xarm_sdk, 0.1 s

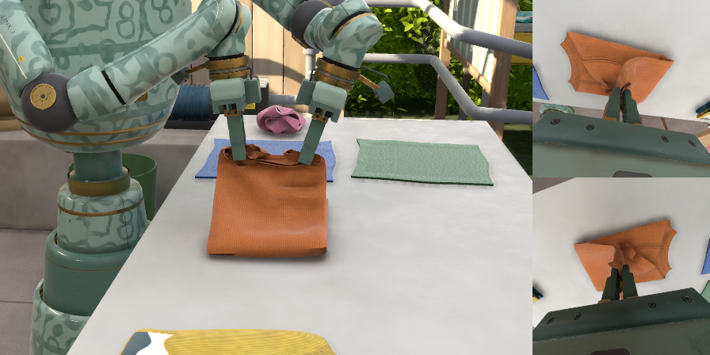R 426 16 928, 15 3 -99, -65 76 -8, 7. L 514 80 929, -18 -27 -95, 67 -74 8, 6. Base. Camera 1259 -718 1269, -68 65 -33, 69 72 0
right.set_servo_cartesian([425.5, 15.9, 928.3, -175.3, 7.8, -138.8])
right.set_gripper_position(52)
left.set_servo_cartesian([514.0, 79.7, 928.7, 175.1, 18.1, 40.9])
left.set_gripper_position(50)
base.move(0.0, 0.0, 0.0)

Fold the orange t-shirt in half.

right.set_servo_cartesian([412.6, 30.1, 908.8, -173.3, 7.9, -139.1])
right.set_gripper_position(36)
left.set_servo_cartesian([501.0, 95.5, 909.1, 172.4, 18.3, 40.5])
left.set_gripper_position(31)
